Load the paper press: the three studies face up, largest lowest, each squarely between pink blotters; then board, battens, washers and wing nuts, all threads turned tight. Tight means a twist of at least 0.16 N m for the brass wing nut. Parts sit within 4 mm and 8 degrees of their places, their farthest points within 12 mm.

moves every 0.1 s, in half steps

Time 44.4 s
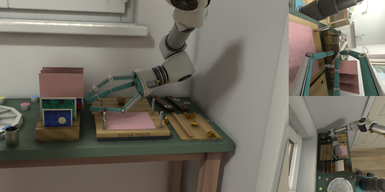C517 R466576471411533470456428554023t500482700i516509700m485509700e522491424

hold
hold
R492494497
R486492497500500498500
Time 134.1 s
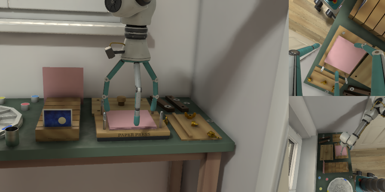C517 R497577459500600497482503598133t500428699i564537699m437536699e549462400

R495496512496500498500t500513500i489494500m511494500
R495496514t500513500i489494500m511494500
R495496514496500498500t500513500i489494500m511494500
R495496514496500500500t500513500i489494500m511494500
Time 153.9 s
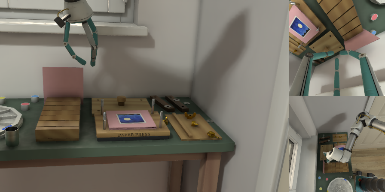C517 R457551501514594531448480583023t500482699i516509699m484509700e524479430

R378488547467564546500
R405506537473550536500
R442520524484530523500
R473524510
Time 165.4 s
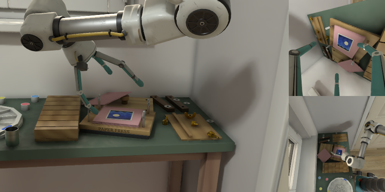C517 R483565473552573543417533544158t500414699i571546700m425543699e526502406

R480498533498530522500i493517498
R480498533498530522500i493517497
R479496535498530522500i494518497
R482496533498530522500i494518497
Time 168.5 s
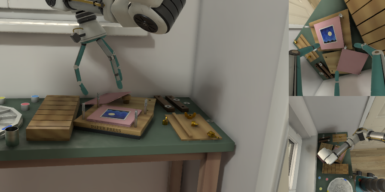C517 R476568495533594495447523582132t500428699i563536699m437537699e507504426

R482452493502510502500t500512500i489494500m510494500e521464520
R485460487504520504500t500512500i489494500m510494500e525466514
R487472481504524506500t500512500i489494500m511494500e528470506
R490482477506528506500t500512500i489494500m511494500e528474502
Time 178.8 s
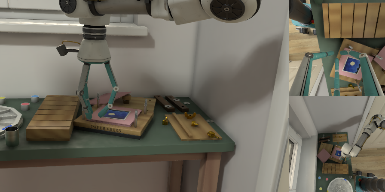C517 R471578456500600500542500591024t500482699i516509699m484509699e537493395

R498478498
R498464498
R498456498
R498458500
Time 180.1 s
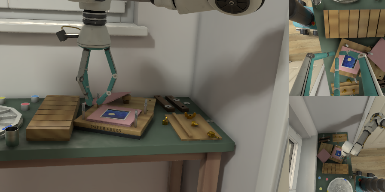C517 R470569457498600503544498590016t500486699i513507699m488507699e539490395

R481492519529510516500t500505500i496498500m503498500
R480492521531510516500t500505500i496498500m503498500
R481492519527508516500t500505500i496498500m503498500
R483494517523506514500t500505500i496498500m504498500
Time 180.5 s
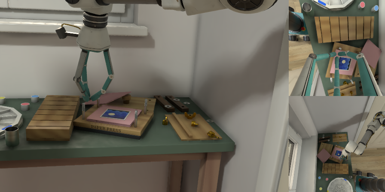C517 R467568461490598518548489587007t500492699i509505699m491506699e542489389

R485496517523506514500t500505500i497498500m503498500
R485496515523508512500t500505500i497498500m503498500
R485496515523508512500t500503500i496497500m504498500
R483496513521506512500m504497500
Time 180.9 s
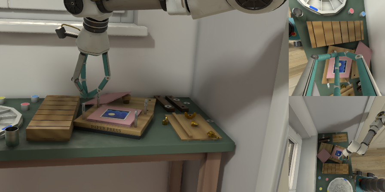C517 R464567466483593533554480582000t500495700i506504700m494504700e543488383

R483498517521506512500i496497500m504497500
R482508523523508514500t500506498i495496498m505497498
R480520527525508514500i493496497m506496497
R482532523521506512500m506496497
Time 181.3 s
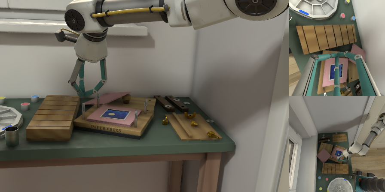C517 R461568470479587544558475577000t500496700i505504700m495504700e543490378

R485538517516504507500t500506498e488522479
R491538509
R496538504504502502500
R500534496
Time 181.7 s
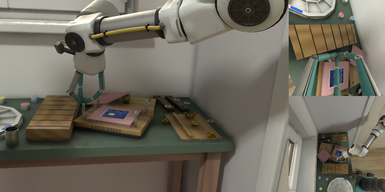C517 R459575473477583550561472574000t500496700i505504700m495504700e540495376

R501528490
R505518482
R508510478
R510504475
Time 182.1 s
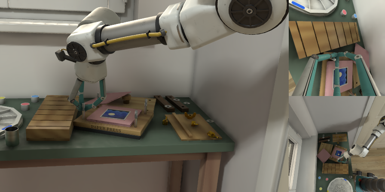C517 R460579470476583550561472574000t500496700i505504700m495504700e540495373

R508500475i494496497
R508498475
R510498477
R512498473t500515493i481489491m517489491
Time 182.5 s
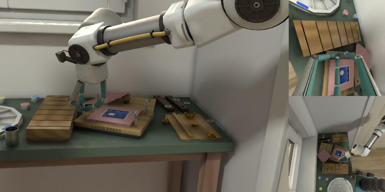C517 R461579467476583551561472574000t500496700i506504700m496505700e541493371

R514498469t500526487i468481482m530481482
R517498465t500531484i463478477m536476477
R519498465i463478477
R521498465m534477478
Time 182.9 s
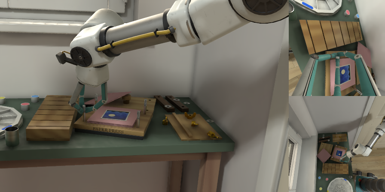C517 R462579463475583551561473574000t500497699i505502699m499504699e543491368

R520498467
R522498468
R522498470
R522498470
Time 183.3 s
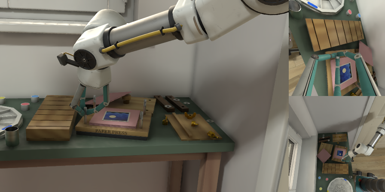C517 R464579459475583551561473574000t500497699i506501699m499504699e544488366

R522498470
R522498470
R522498472
R520498475
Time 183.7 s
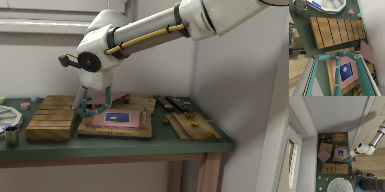C517 R466579456475583551561473574000t500497699i506500699m500504699e546485363

R517498481
R515498485m530477479
Rt500528486i463487480m520478484
Rt500523489i466493484m512480489
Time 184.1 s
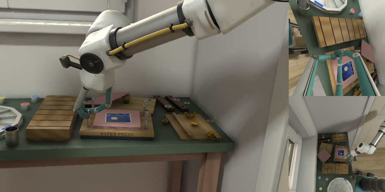C517 R466580454475583550561473574005t500500698i507491698m514505693e547484362

Rt500524488i465493482m513480488
Rt500510496i481503494m500487498
Rt500496502i498512503m484497507
R510498499t500493503i504508504m484504508
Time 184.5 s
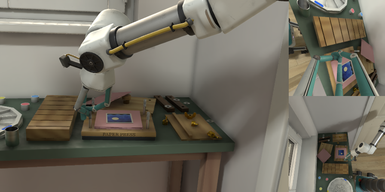C517 R467579454476583551561473574014t500507696i498485695m519501692e547483362

R506498502t500487503i510511504m478508507
R502494506t500479503i517515504m473510507
R495484512t500479504i516516504m473510507e505494514
R491470513t500483503
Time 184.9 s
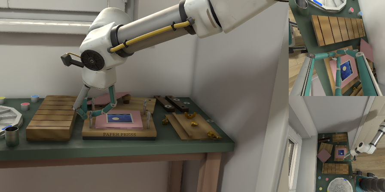C517 R467578455476583550561472574017t500486699i516500699m491512699e547483363

R491452511i501511501m490498501
R493444520498508504500
R495444540491524511500i498505500m497497500
R497454574482546523500
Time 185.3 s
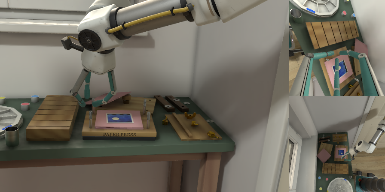C517 R467570458477583550565475571021t500483699i515508700m485509700e548481366

R496468610473570534500
R499474624467584546500e461568567
R507474619462588555500
R524474588465582564500
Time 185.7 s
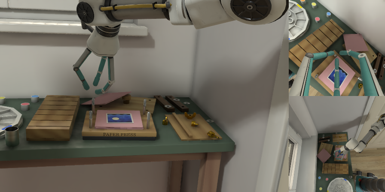C517 R467565480476587544595511531022t500483699i515508700m485509700e542492377

R543476549472570574500
R558492528480558575500
R566516529487548571500
R561538541491540562500
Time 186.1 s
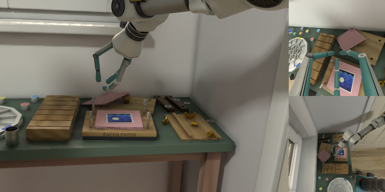C517 R475565486455578544585552495022t500483699i515508700m485509700e545486374

R555550548494532552500
R547552548497528544500
R541552547497524538500
R537554545496522534500
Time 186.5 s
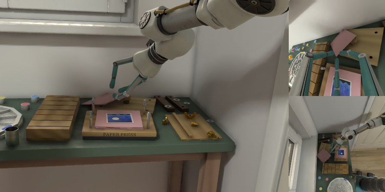C517 R483574495444565551566572480022t500483699i515508700m485509700e544489376

R535552545496520534500
R527544536496516530500
R520532528498512522500
R511518515499508514500
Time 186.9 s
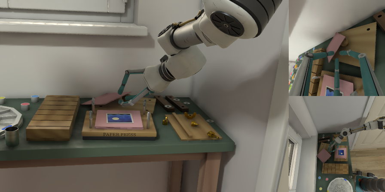C517 R488581502438556555551582474022t500483699i515508700m485509700e538498379

R504508506
hold
hold
hold
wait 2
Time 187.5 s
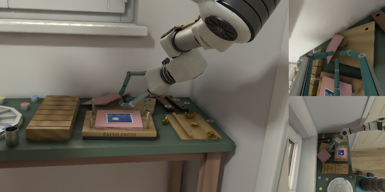C517 R488582503438555556549583473022t500483699i515508700m485509700e536500380

R492498499
R488500503502500498500
R481504509
R477506510
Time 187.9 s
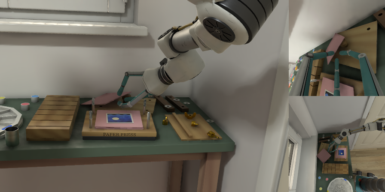C517 R487583504438555556550583473022t500483699i515508700m485509700e536501380

R477506512
R479504512
R483502511
R487502507
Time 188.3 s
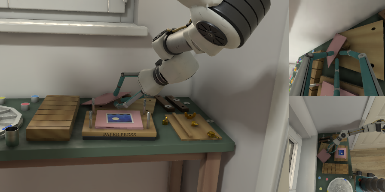C517 R484584506438555556550582473022t500483699i515508700m485509700e534503382

hold
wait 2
Rt500502500i497499500m503498500
Rt500505500i496498500m505497500
Ri496497500
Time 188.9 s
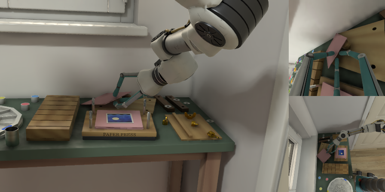C517 R483584507438555556550582473017t500485699i513508700m487507700e533503383

Rt500505500i496497500m505497500
Rt500505500i496497500m505497500
R496496500t500505500i495498500m505497500
Rt500505500i495498500m505497500
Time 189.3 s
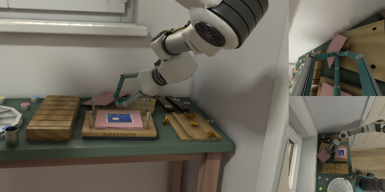C517 R483584507438555556550582473005t500491700i508504700m493505700e533503383

Rt500499500i495497500m505497500
R498496498t500502499i499498499m502498499
Rt500506498i494496497m507495496
Rt500509497i492495496m509494495
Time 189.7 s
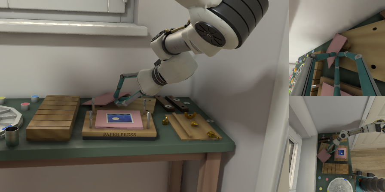C517 R483584507438555556550582473002t500491700i506504700m495504700e533503383

hold
R498496498
R496496498
R496494500
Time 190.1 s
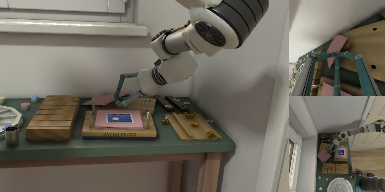C517 R483584507438555556550583473000t500492699i505504699m496504700e533503383

hold
hold
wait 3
R496494498
R496490498
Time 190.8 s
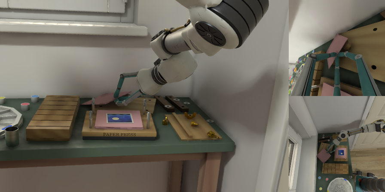C517 R483583507438555556550583473000t500492699i505504699m496504700e533503383

R496486498502500500500
R496480498
R498472494506500504500
R499466490507498509500
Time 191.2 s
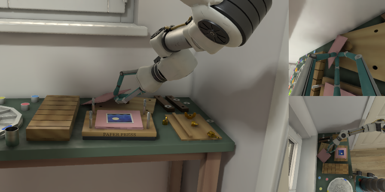C517 R483581507438554557549583474000t500492699i505504699m496504699e534502382

R501464488511498513500
R501464486511498515500
R501466488511498515500
R501468488511498515500
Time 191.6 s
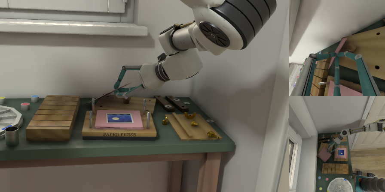C517 R483575505434547559544588479000t500492699i505503699m496503699e534503378

R501474490509498511500
R501482492507498509500
R498488496
hold
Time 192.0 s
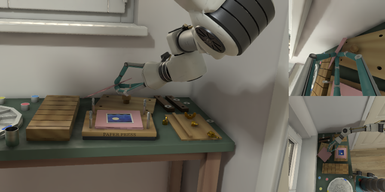C517 R483571504430539560538591484000t500492699i505503699m496503699e533504376

hold
hold
R498490496
R499480492500502500500
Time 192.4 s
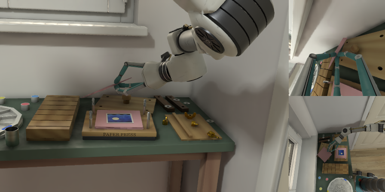C517 R483571504430539560537591485000t500492699i505503699m496503699e533504376

R499462484500506500500
R500448476502510502500
R501438464502518504500e540448447
R499436454504524506500e543436435
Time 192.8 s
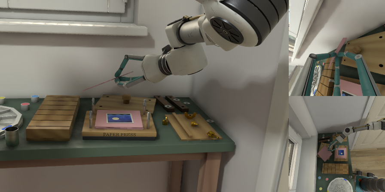C517 R484563501433538564536592483000t500492699i505503699m496503699e538498370

R496442442503530508500e543430429
R493452433503534508500e537428429
R491466427501538508500e533428436
R492474423501540508500e528428448
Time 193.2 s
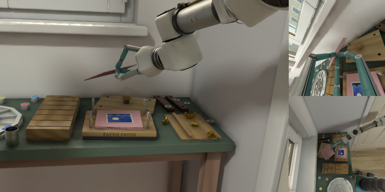C517 R484555491446534576528593478000t500492699i505503699m496503699e546484359

R492482421501540508500e521438455
R490486417500540506500e511454455
R490492413498540506500e502470450
R493498407496540506500
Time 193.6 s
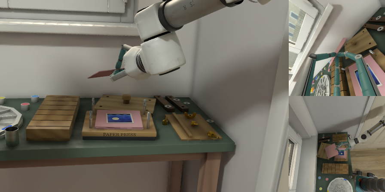C517 R485553477464533587518594471000t500492699i505503699m496503699e550473353

R493502405496540504500
R495504405496540504500
R495506407496538504500
R495508409496536504500
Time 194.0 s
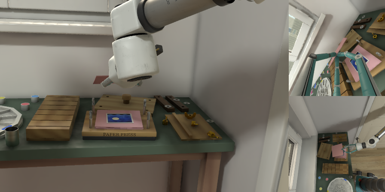C517 R486554461484535592508594466000t500492699i505503699m496503699e548473342

R495520427496528504500
R496530448496522502500
R496532472
R497526488
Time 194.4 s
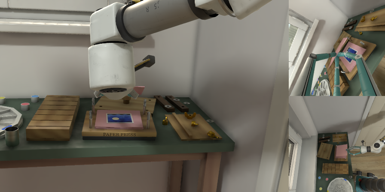C517 R486558451497537593501593463000t500492699i505503699m496503699e541478332

R498516498
hold
hold
hold
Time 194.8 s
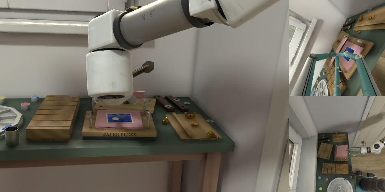C517 R486561451498538593501593462000t500492699i505503699m496503699e540480331

hold
hold
R498498502
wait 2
R498498502
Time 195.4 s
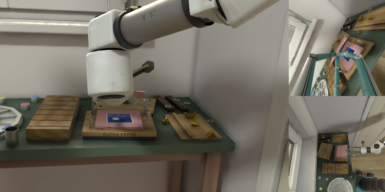C517 R486561451497538593501593462000t500492699i505503699m496503699e540480331

hold
hold
R498504504
R497512508500498500500
R499524514
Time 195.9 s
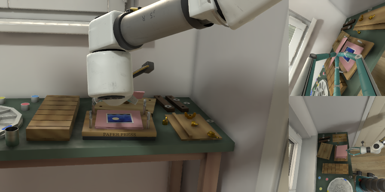C517 R486561451497538593501593462000t500492699i505503699m496503699e540481331

R499534520500496500500
R500540522500494500500m507495497
R501544518500494500500
R499540508
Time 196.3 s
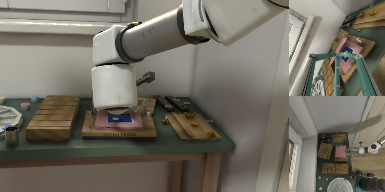C517 R486567454495537593502593463000t500492699i505503699m496503699e537486332

R498534498
R499530490
R499530488
R499530490
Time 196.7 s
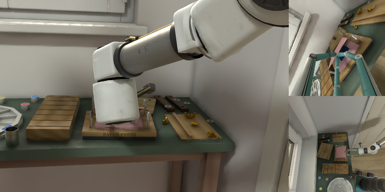C517 R487574454494537593503593463000t500492699i505503699m496503699e534489330

R499530490
R499528492
R498526494
R496520496
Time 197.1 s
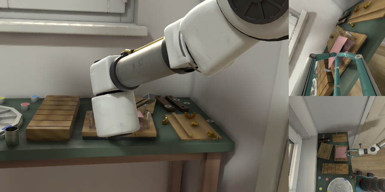C517 R487579452494537593503593463000t500492699i505503699m496503699e530493327

R498514498t500506498
Rt500504499i496497498m504497498
Rt500499500i501500499m498500499
Rt500495500i505502500m494502500
